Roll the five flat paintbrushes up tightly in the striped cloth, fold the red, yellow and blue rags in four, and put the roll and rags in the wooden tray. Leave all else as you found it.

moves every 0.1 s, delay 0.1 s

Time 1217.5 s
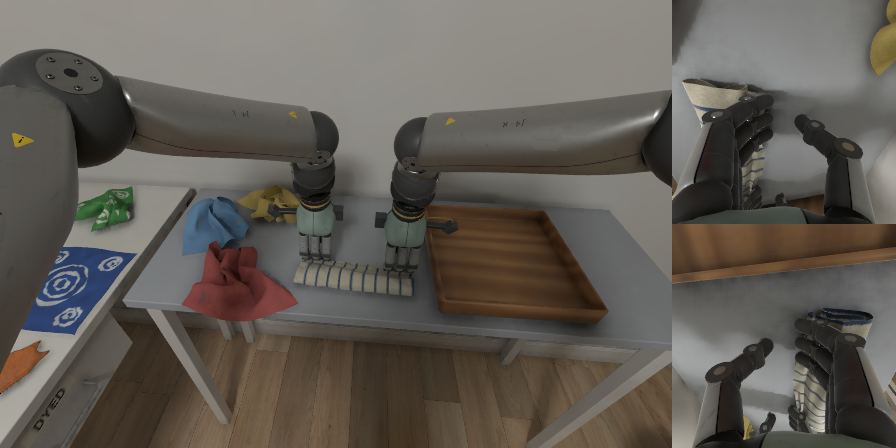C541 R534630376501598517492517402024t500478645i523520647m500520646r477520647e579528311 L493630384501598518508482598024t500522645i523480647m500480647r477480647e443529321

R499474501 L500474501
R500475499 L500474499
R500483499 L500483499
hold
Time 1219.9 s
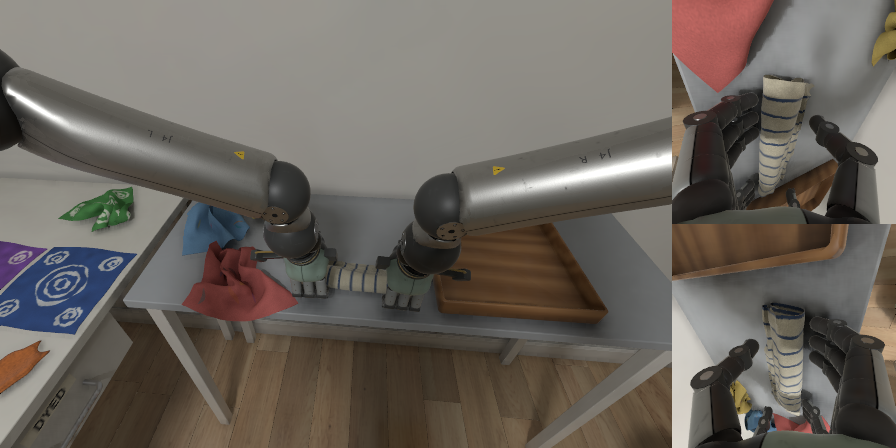C541 R532628357499588547491547412059t500461645i523538647m500537647r477538647e593524305 L492628364508588547504453588059t500540645i523462647m500462647r477462647e425523317

hold
R500499501 L500500501
R500499502 L500499502
R500500505e497500501 L500499505
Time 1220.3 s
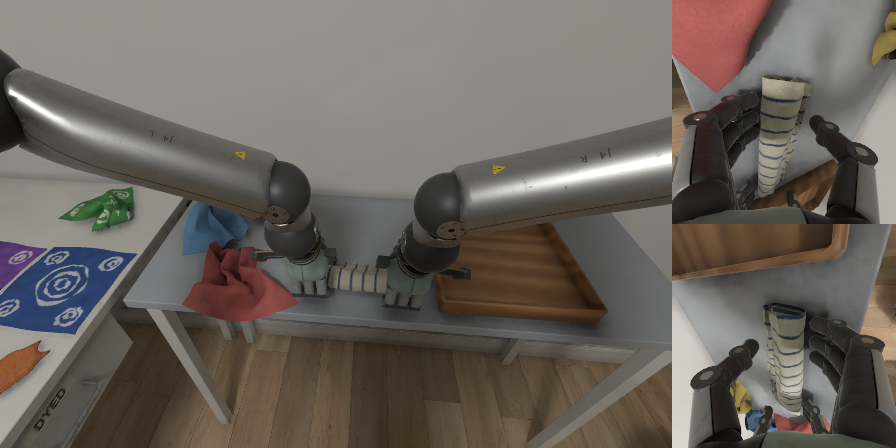C541 R532628358499588547491547412059t500461645i523538647m500537647r477538647e593524305 L492628364508588547504453588059t500540645i523462647m500462647r477462647e425524317

R501500509e496501502 L501499508
R501499512 L501500510
R501499512 L501499511
R501499513 L501499512
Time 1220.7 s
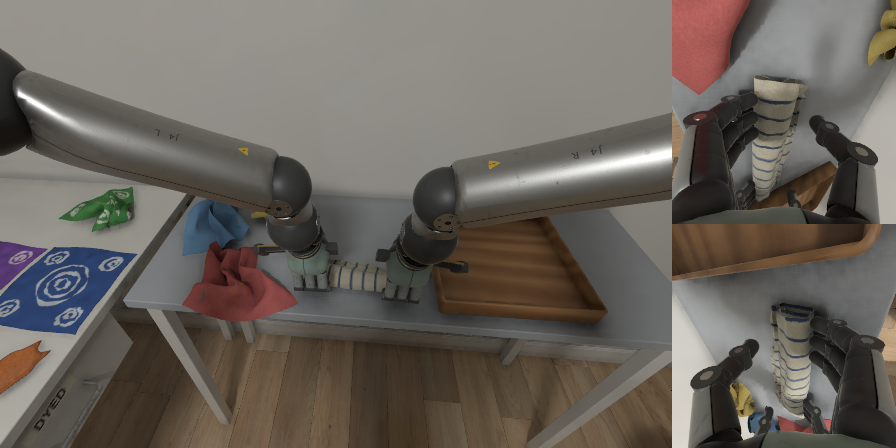C541 R533629362499588547491547412059t500461645i523538647m500538647r477538647e592524305 L492628368508588547504453588059t500540645i523462647m500462647r477462647e426524318

R501499513 L502499513
R502499513 L502499513
R502499513 L502499512
R501499513 L501499512
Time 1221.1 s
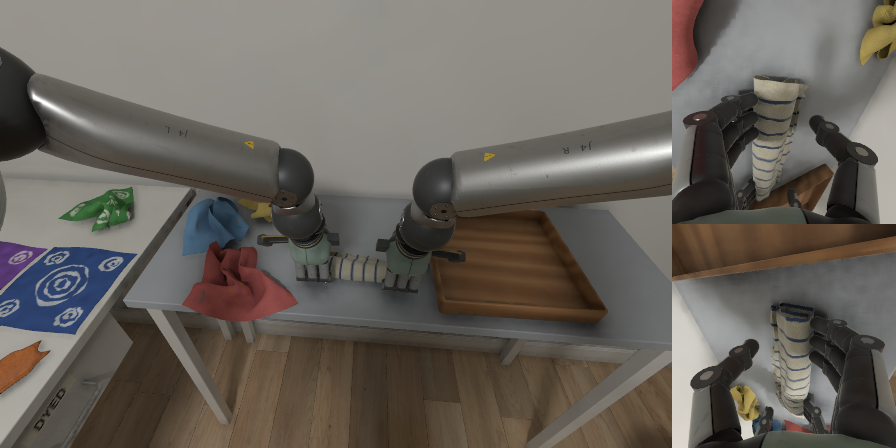C541 R533628368499588547491547412059t500461645i523538647m500538647r477538647e592525306 L493628374508588546504453588059t500540645i523462647m500462647r477462647e427526318

R501499513 L501499512
R502499513501500500500 L501499512
R502499513 L502499512
R502499513 L502499512
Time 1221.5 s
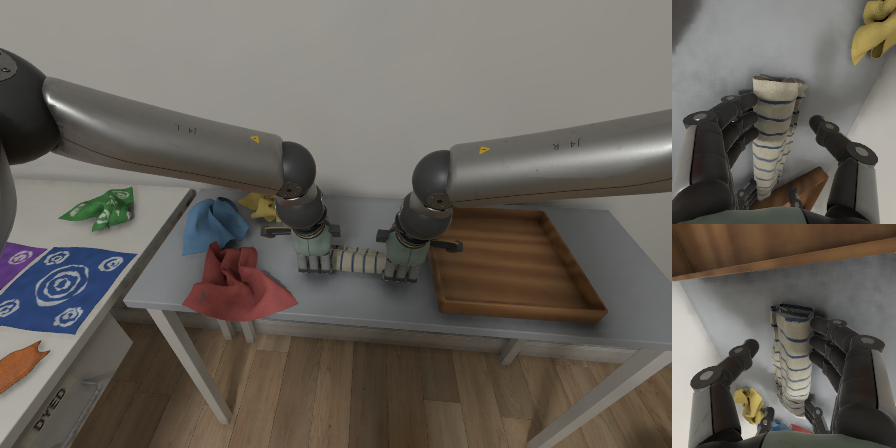C541 R534628374499588548491547412059t500461645i523538647m500538647r477538647e591526307 L493628380508588546504453588059t500540645i523462647m500462647r477462647e428527319

R502499513e493502503 L502499513501500500500
R502499513 L501499513
R501499513 L501499512
R501499513 L502499512
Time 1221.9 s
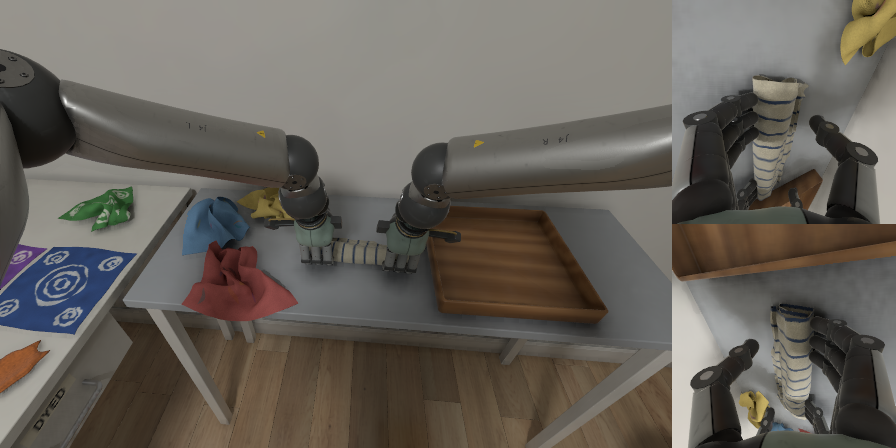C541 R535628381499588548491547412059t500461645i523538647m500538647r477538647e589527308 L494628386508588547504453588059t500540645i523462647m500462647r477462647e430528320

R502499513501500500500 L502499512501500500500
R502499513e498510504 L502498512e504509504
R502499513e499514505 L502498512e503512504
R502499513e498512504 L501499513
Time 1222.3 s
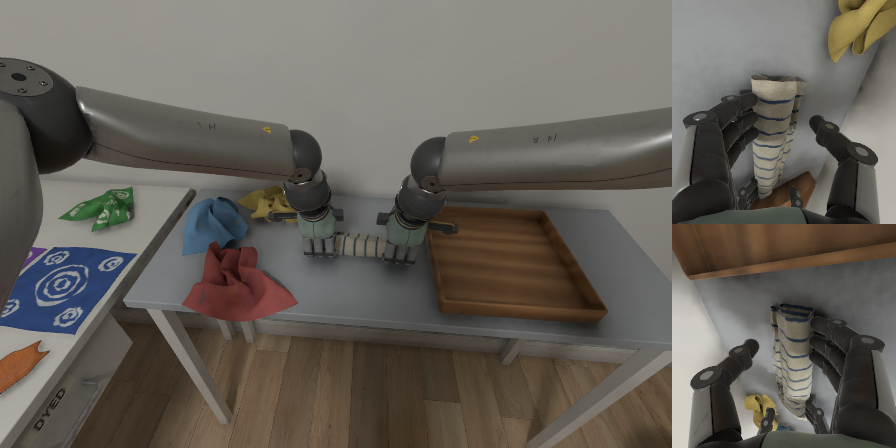C541 R535628387499588548491548413059t500461645i523538647m500538647r477538647e588529309 L495628391508588547504452588059t500540645i523462647m500462647r477462647e432531321

R502499513 L501499513501500500500
R502498513 L501499512
R501499513501500500500 L502499512
R501500513 L502499512
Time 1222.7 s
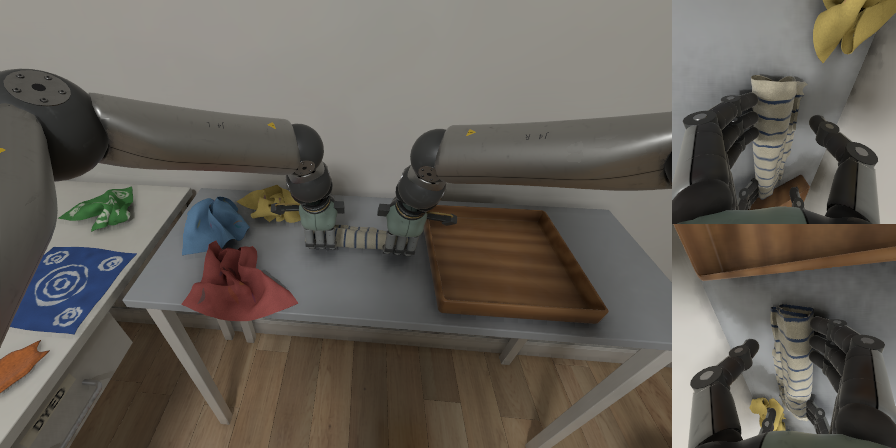C541 R536628393499587548491548413059t500461645i523538647m500538647r477538647e587532310 L495628397508588548504452588059t500540645i523462647m500462647r477462647e434533322

R502499513 L501499512
R502499513 L501499513501500500500
R501499513 L502499512
R502499513501500500500 L502499512
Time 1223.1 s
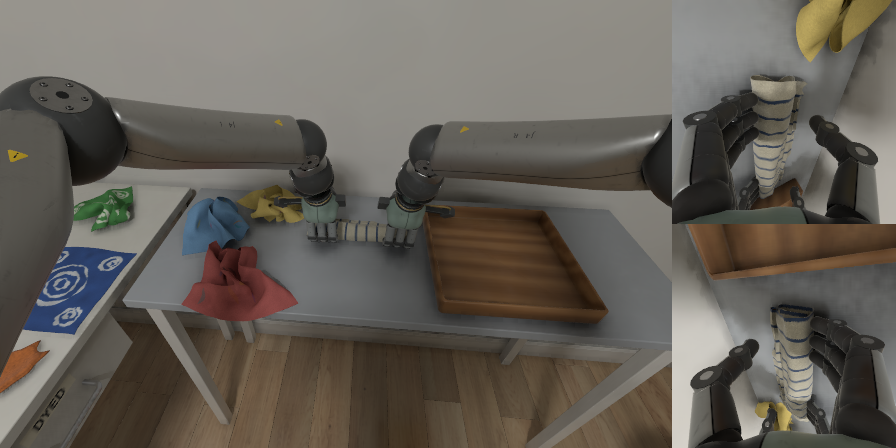C541 R536628399499587549491548413059t500461645i523538647m500538647r477538647e584534311 L496628403508587548504452587059t500540645i523462647m500462647r477462647e438535323

R502499513 L501498512
R502499513 L502498512501500499500
R501498513 L501498513
R502498513 L501499513
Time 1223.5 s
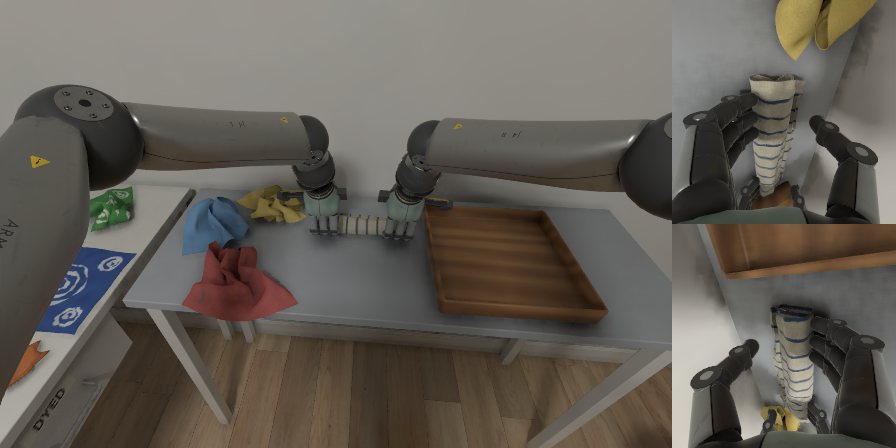C541 R537628405499587549491549413059t500461645i523538647m500538647r477538647e580536313 L496628409509587549504451587059t500540645i523462647m500462647r477462647e441537323

R502499512 L502499512
R501500511 L502499511
R501499510501500500500 L501499509501500500500
R501498507 L501499506
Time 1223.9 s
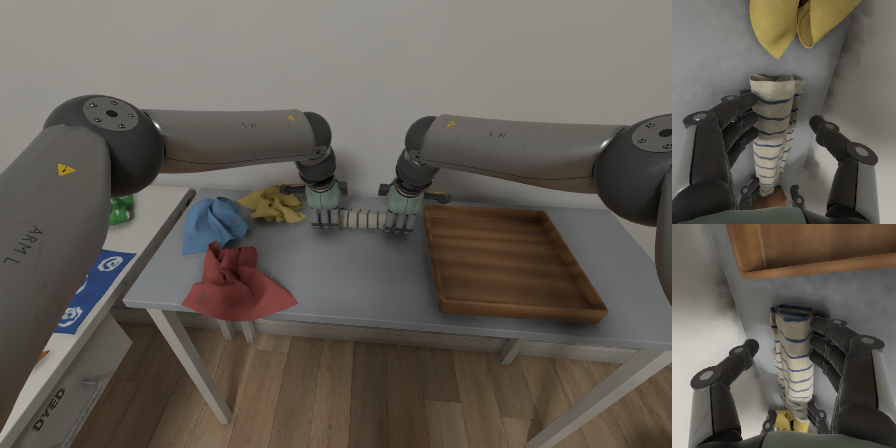C541 R538628411499587549491549413059t500461645i523538647m500538647r477538647e576539314 L497628414509587549504451587059t500540645i523462647m500462647r477462647e445539324

R501499503 L500499503
hold
R500499499
hold
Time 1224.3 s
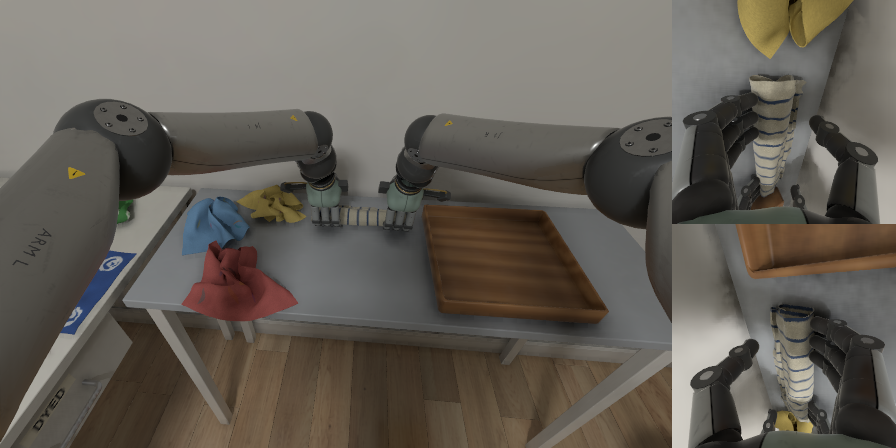C541 R538628413499587550491550414059t500461645i523538647m500538647r477538647e575540314 L497628416509587549504451587059t500540645i523462647m500462647r477462647e447540324

hold
R500496496 L499496496
R499492492 L498492492
R496487486 L495487486
R491482481 L490483482
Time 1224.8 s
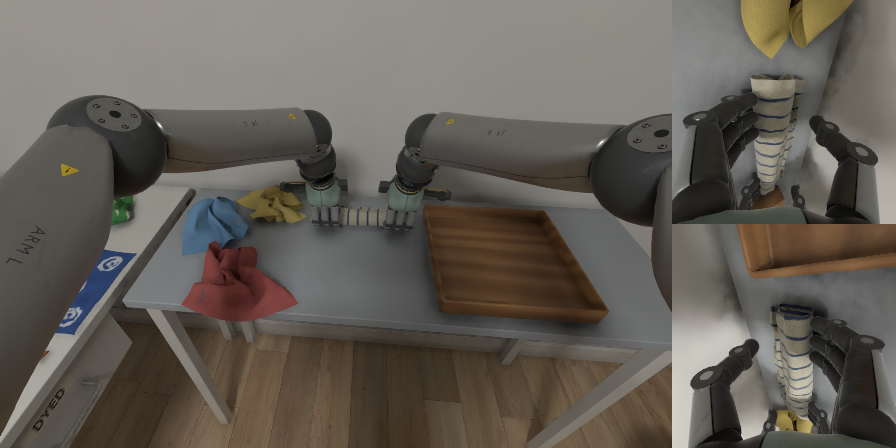C541 R538627411499587550491550414059t500461645i523538647m500538647r477538647e576539314 L497627415509587549504450587059t500540645i523462647m500462647r477462647e445539324

R485481479497500500500 L482481480497500501500
R480481479494500501500 L475481480493500501500e482482494
R477483480493500502500 L472483482492500501500
R477483480493500501500 L470483483493500501500
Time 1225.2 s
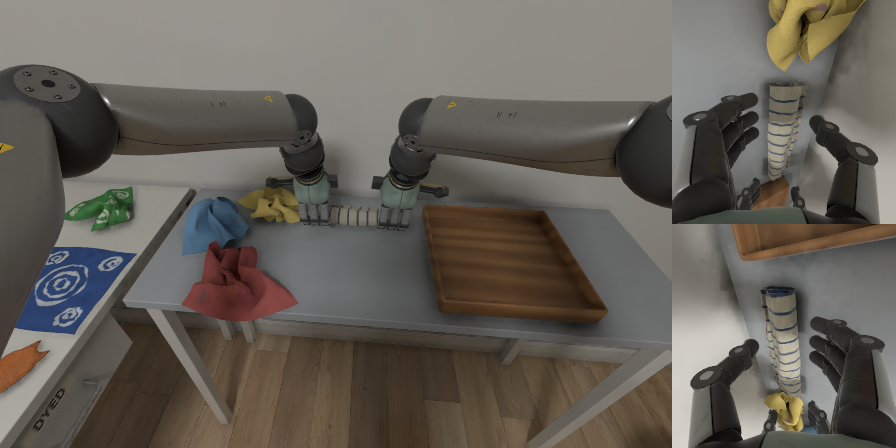C541 R532619403498589546491546412059t500461645i523538647m500538647r477538647e577532312 L490619407508589545504454589059t500540645i523462647m500462647r477462647e436531322

R476483479493500501500e482488499 L470483482493500501500
R475482479493500502500 L470482481493500501500
R477483479493499501500 L471483481493501501500
R477483480494499501500 L471484482493501501500
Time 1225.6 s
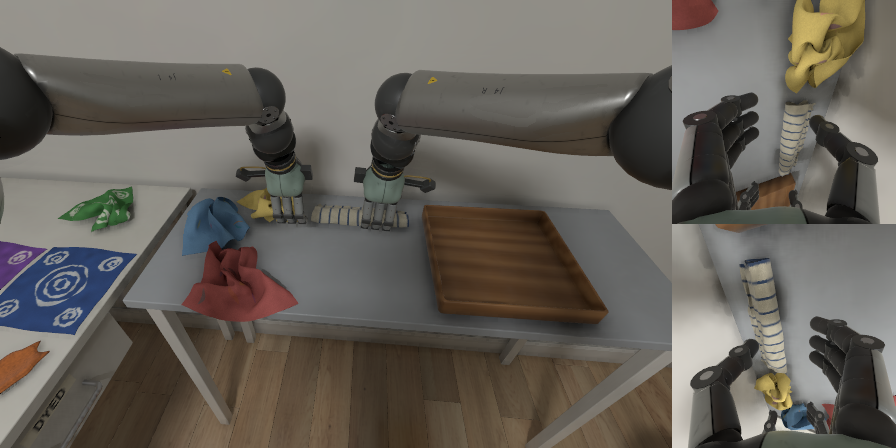C541 R522613394496593537490537407059t500461645i523538647m500538647r477538647e572527311 L477612399507593536505463593059t500540645i523462647m500462647r477462647e426524317

R475486479494500502500 L470486481493500501500
R474489478493500502500 L470489479493500501500
R474494477 L471494477
R472498477498499501500 L472498475498500500500
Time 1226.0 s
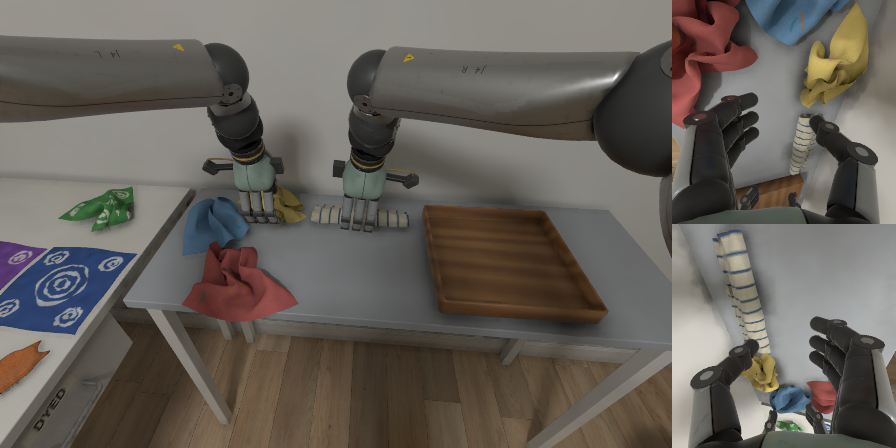C541 R511607385494596528490527404059t500461645i523538647m500538647r477538647e566523310 L464607391507596527506473596059t500540645i523462647m500462647r477462647e416520313

R471502476498500502500 L474502473498500500500
R472505476498500502500 L475504474498500500500e476499486
R473507476499500502500 L475506473498500500500
R472506475499500502500 L475506473498500501500
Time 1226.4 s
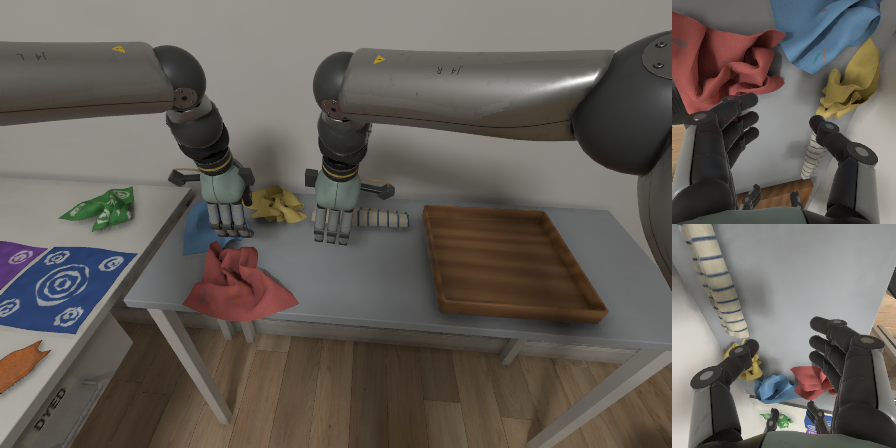C541 R498608375492597525490524404059t500461645i523538647m500538647r477538647e562523311 L453607380507597524506475597059t500540645i523462647m500462647r477462647e403520306

R472505476 L475506473498500501500
R472506477499499501500 L475506473
R475506479499499502500 L478505476499500500500
R479504482499500502500 L482504480498500500500
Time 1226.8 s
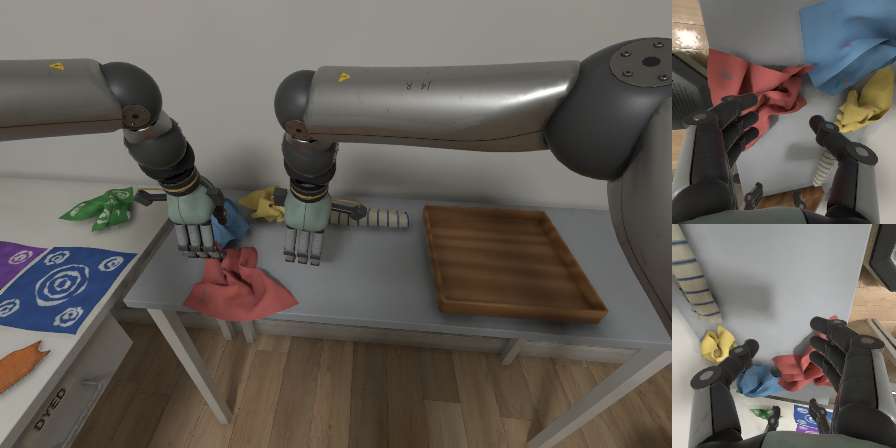C541 R486611365490597523490522403059t500461645i523538647m500538647r477538647e556525311 L441610368506597522506477597059t500540645i523462647m500462647r477462647e391522297

R486503486 L488503485
R492502491 L493501490
R496500495
L500499498
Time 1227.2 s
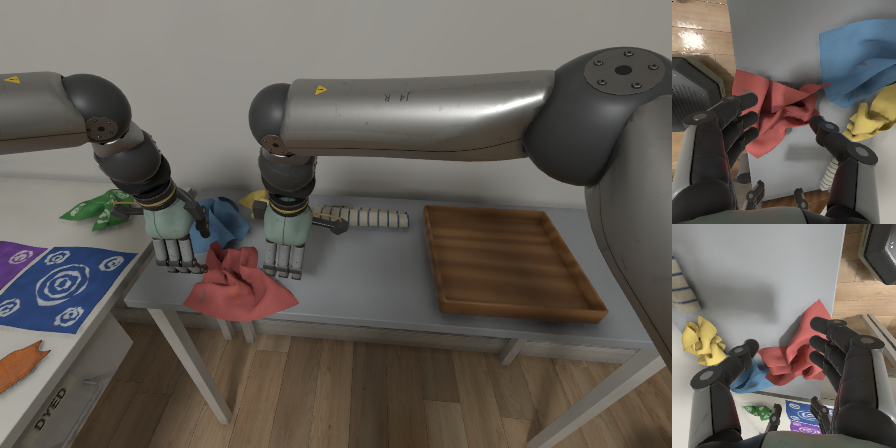C541 R479613359489597522489521403059t500461645i523538647m500538647r477538647e553526311 L435612362507598521506479598059t500540645i523462647m500462647r477462647e385524292

hold
hold
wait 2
R502499499
hold
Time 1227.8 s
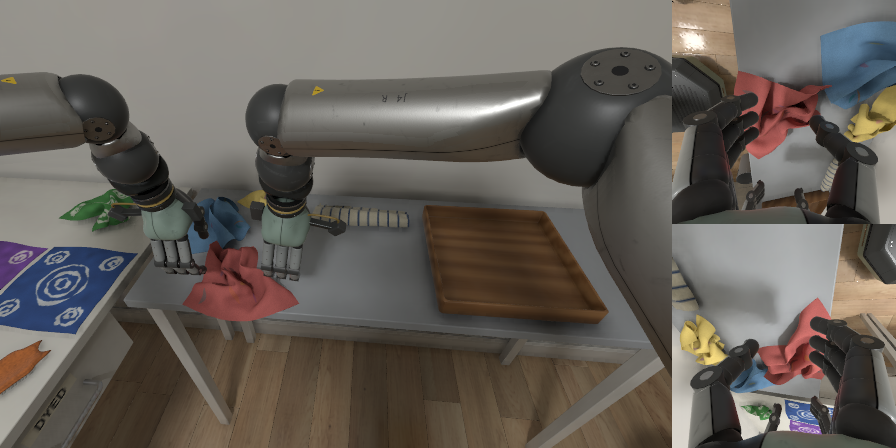C541 R478612359489597522489521403059t500461645i523538647m500538647r477538647e553526311 L435612362506598520506479598059t500540645i523462647m500462647r477462647e384524292

hold
hold
R500500499501500500500 L500500498502500500500
R500502500503500499500 L500502498504500500500
R499504500507500498500 L500504498507500500500e489514495
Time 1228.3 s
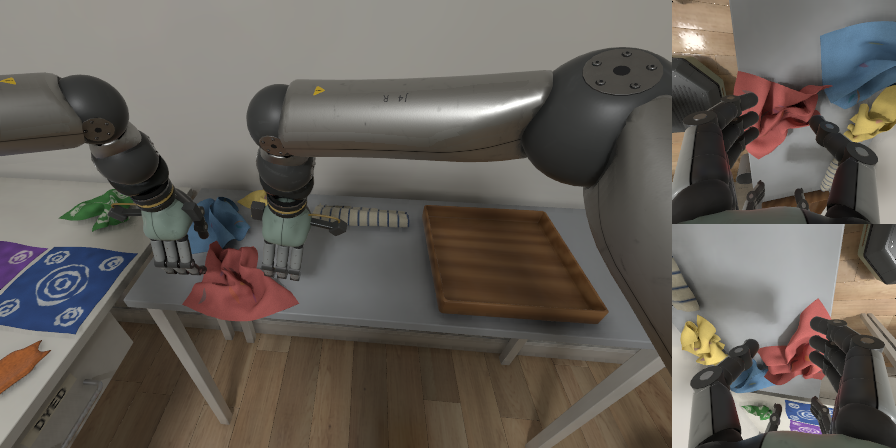C541 R478613359489597523489522403059t500461645i523538647m500538647r477538647e553526311 L435612362506597521506478597059t500540645i523462647m500462647r477462647e384524291

R497506501510501497500 L500506498510500499500e485518491
R496508502513501497500e487499498 L500509497513499499500e482522488
R496510502514501496500 L501510497515499499500e481525486
R497510502515502496500 L501511497516500499500
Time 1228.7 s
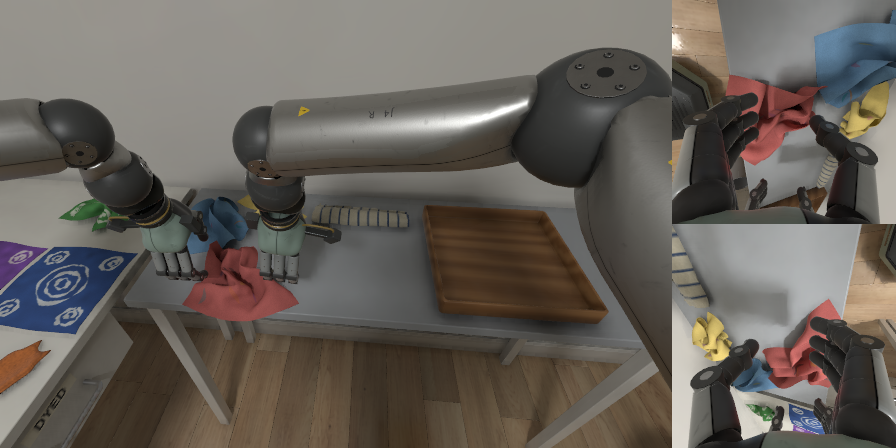C541 R477616360493593536489535407059t500461645i523538647m500538647r477538647e550526310 L435615362507593535506465593059t500540645i523462647m500462647r477462647e378531287

R496511502514502496500 L500510498515500499500
R497512502513501496500 L500512497513499499500
R498513501510500497500 L501513498510499499500
R500515500506500499500 L501514498506500499500
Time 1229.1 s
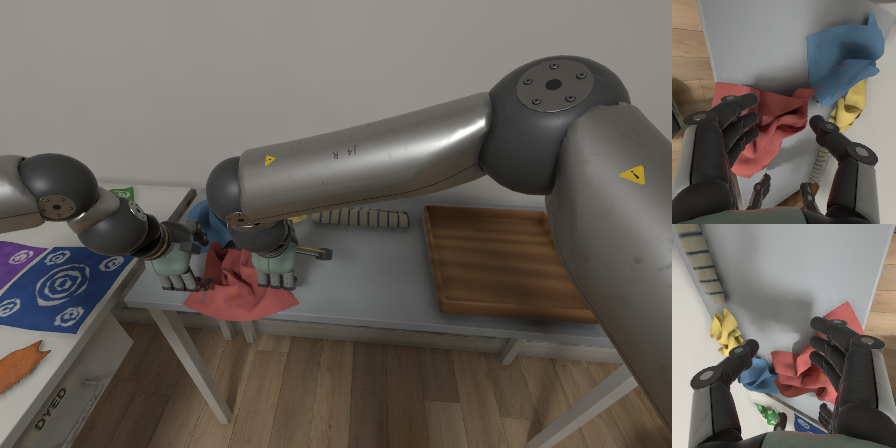C541 R475621362499584554490554416059t500461645i523538647m500538647r477538647e542527309 L434620362507584554504445584059t500540645i523462647m500462647r477462647e371540281

R500515500 L501513499e497513498
R501512500 L501510499e499511501
R501507499 L501506499e500507502
hold
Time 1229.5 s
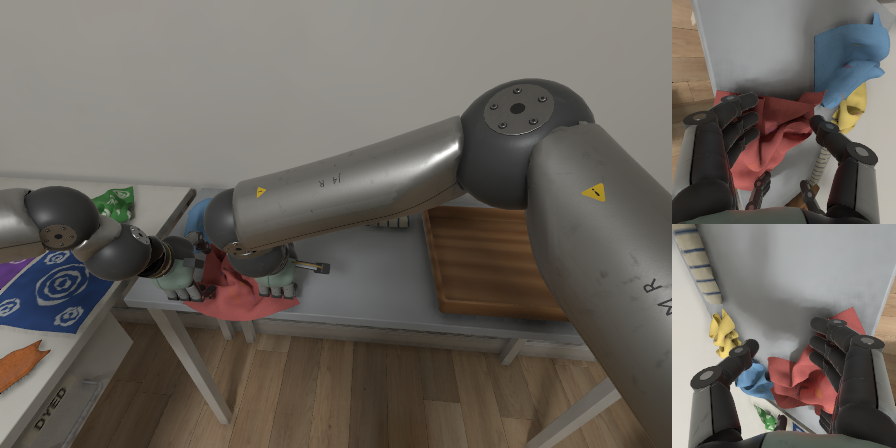C541 R475627363500581559491558419059t500461645i523538647m500538647r477538647e539531310 L434626361507581558504441581059t500540645i523462647m500462647r477462647e370545279

L501500498
R501499499
L501499499
hold
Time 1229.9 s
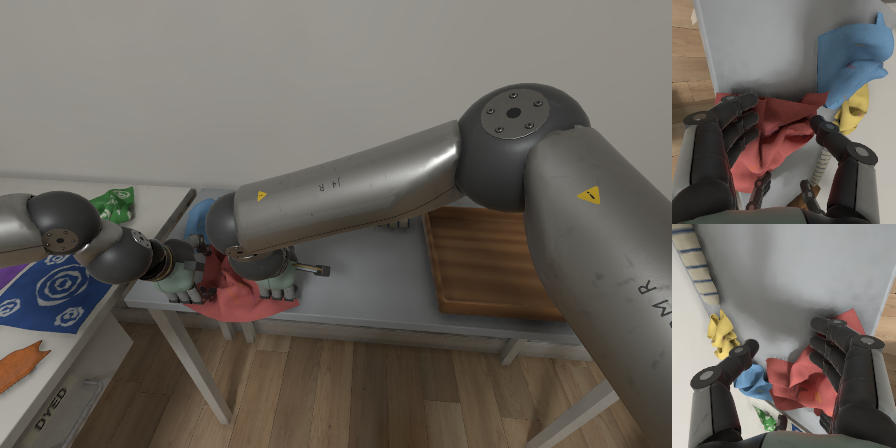C541 R475628363500581559490558419059t500461645i523538647m500538647r477538647e539532310 L434627361507581558504441581059t500540645i523462647m500462647r477462647e369546279

hold
hold
L502498500
hold
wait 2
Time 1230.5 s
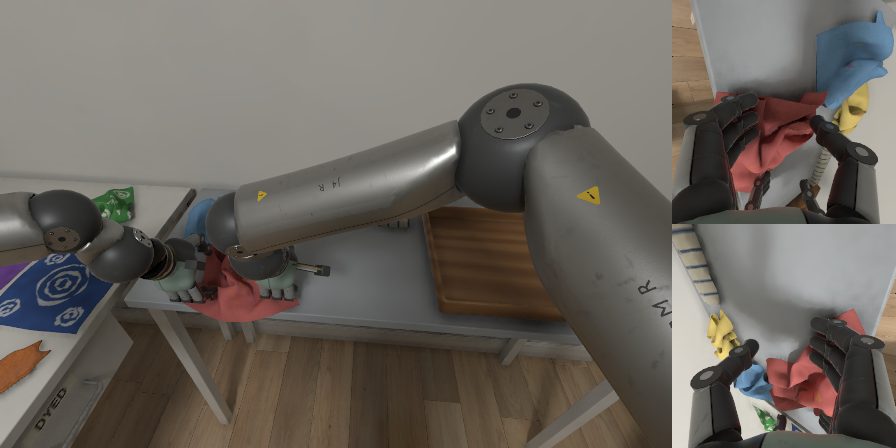C541 R475628363500581559491558419059t500461645i523538647m500538647r477538647e539532310 L434627362508581558504441581059t500540645i523462647m500462647r477462647e370546280

hold
R501500499
R501500500 L501500499
R501500500 L501501500
R501501500
L501500500
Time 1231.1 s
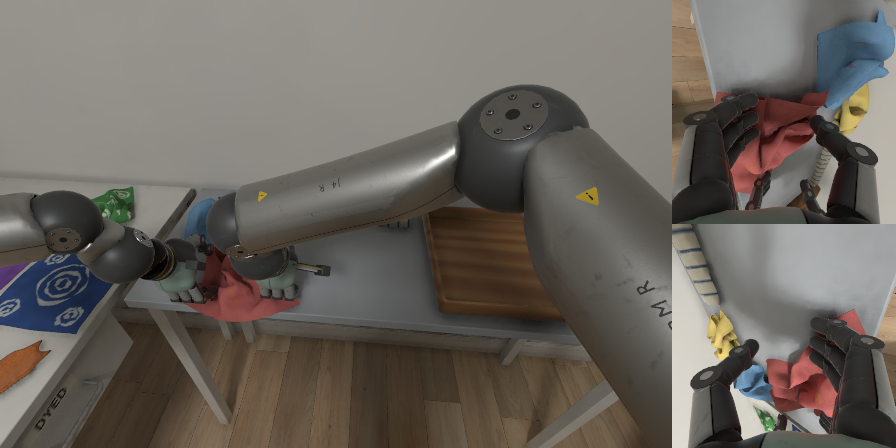C541 R475628363500581559490558419059t500461645i523538647m500538647r477538647e539532310 L434628362508581558504441581059t500540645i523462647m500462647r477462647e370546280

R500500500
R500500500 L501500500
hold
R501500499
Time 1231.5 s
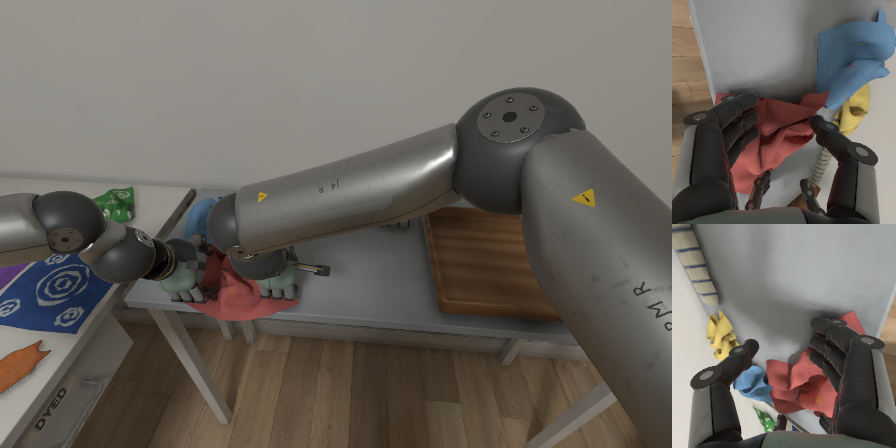C541 R475629363500581559491558419059t500461645i523538647m500538647r477538647e539533310 L435628362508581558504441581059t500540645i523462647m500462647r477462647e370546280

hold
Li500499500
hold
Lm500499500
R501499497 L500499498
R500499495 L500499496
R499499493 L500499495
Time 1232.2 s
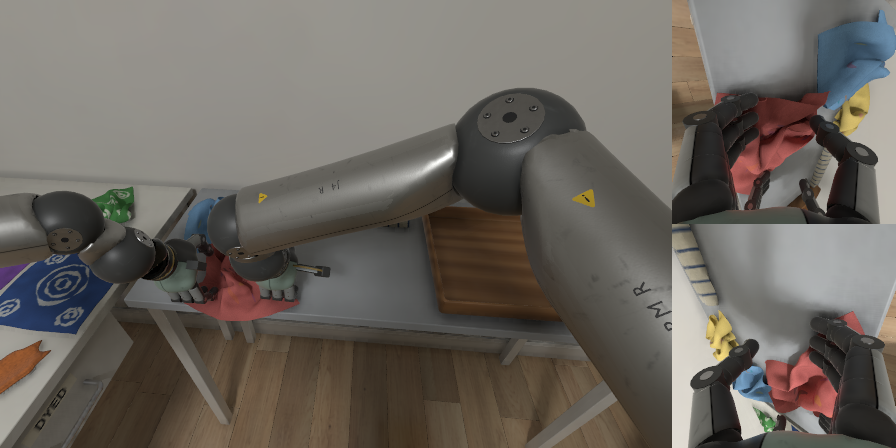C541 R475629363500581559490558419059t500461645i523538647m500538647r477538647e539533310 L434628362507581558504441581059t500540645i523463647m500462647r477462647e370546280

R499499492 L501499495
R500499492 L501499495
R500499492 L501499495i500498500
R499499492 L501499495
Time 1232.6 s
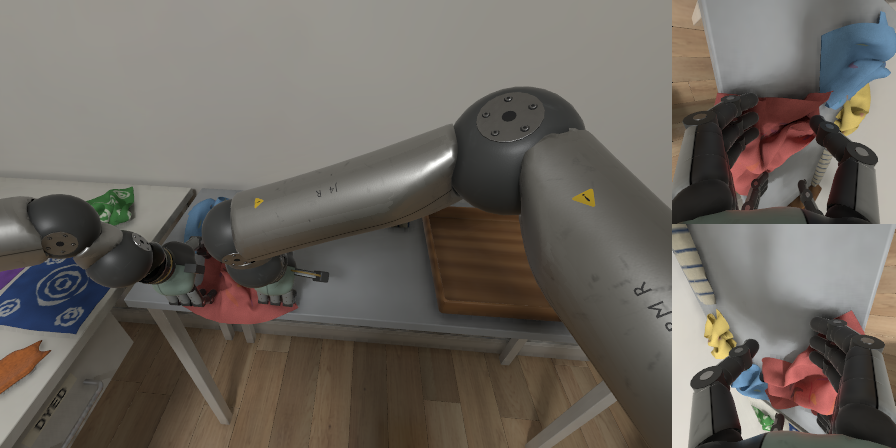C541 R475629360500581559490558419059t500461645i523538647m500538647r477538647e539532310 L434628360507581558504441581059t500540645i523463647m500462647r477462647e369546279

R499499492 L501499495
R499499492 L500499495
R499499492 L500499494
R499499492 L500499494
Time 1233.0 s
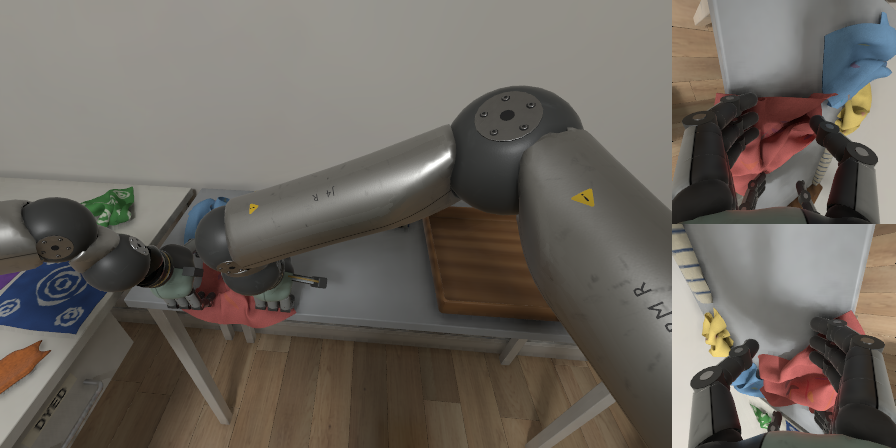C541 R474629357500581559490558419059t500461645i523538647m500538647r477538647e538532310 L434628358507581558504441581059t500540645i523462647m500462647r477462647e369547278

R499499492 L501500495m500498500
R500499492 L501500495
R500499493 L500499495
R500499494 L500499496
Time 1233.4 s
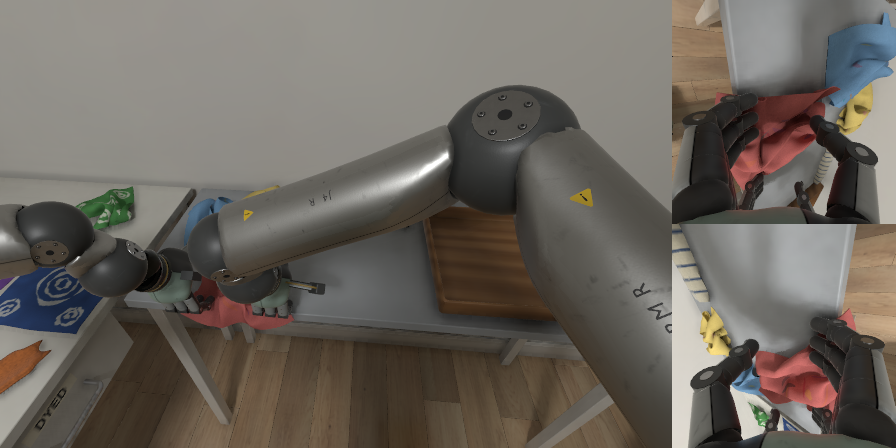C541 R473629354500581559491558419059t500461645i523538647m500538647r477538647e537532310 L434628356507581558504441581060t500540645i523462646m500462647r477462647e368547277

hold
hold
Lm500499500
hold
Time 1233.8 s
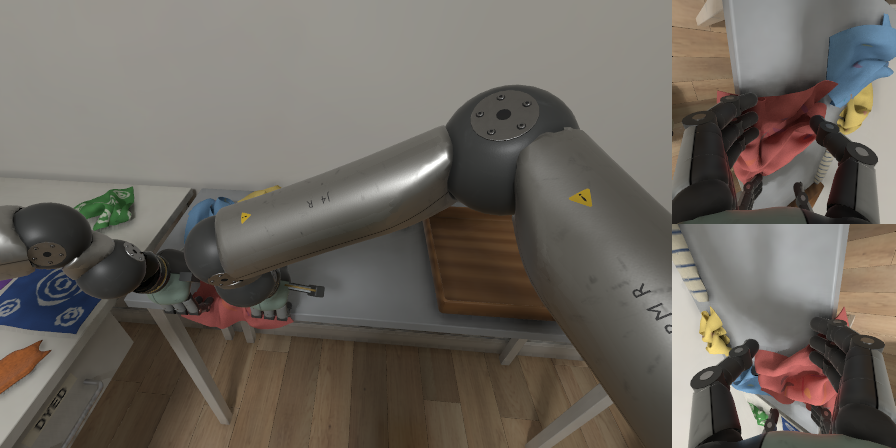C541 R473629353500581559490558419059t500461645i523538647m500538647r477538647e537532309 L434628356507581558504441581060t500540645i523462646m500462646r477462647e368548276

hold
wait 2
Re503511504
Re506516506
R501499499e505514505 L501499499
